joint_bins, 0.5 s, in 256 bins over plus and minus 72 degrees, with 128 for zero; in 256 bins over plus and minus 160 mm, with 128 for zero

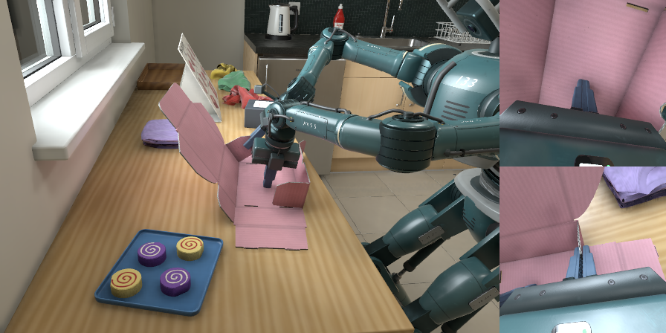R joints 104 33 -114 102 -124 62 -95, 584 -137 65, 65 -3 -76, -4 -100 1, 3. L joints 90 17 -97 78 91 -68 -30, 539 5 17, 13 -23 -97, -99 0 -13, 0. Torso joints 260. Base. Camera 646 887 488, -6 -90 -43, -100 5 4

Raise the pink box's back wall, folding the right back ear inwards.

125 129 126 133 121 129 135 0 128 128 128 128 128 128 128 0 128 128 128 128
